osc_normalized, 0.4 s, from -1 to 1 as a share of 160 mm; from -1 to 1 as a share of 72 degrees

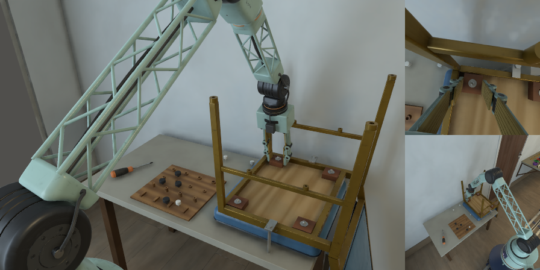R 613 -736 115, 17 -18 -97, -73 -69 0, 54. Base. Camera -447 -189 803, 87 -20 -44, -25 -97 -6

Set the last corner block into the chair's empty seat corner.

[0.010, -0.015, -0.005, 0.000, 0.000, 0.000, 0.47, 0.000, 0.000, 0.000]
